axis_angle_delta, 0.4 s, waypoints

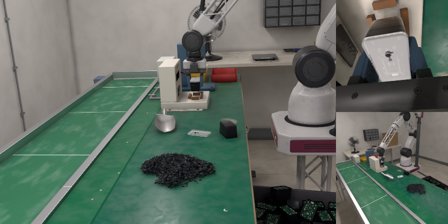R 503 -25 97, 0 0 -100, -100 0 0, 42. Camera 343 1723 479, 16 -95 -28, -99 -15 -6

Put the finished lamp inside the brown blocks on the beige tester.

position: 0.1 -0.2 -1.1; rotation: -0.68 -0.56 0.47 0.2; gripper: 2.5
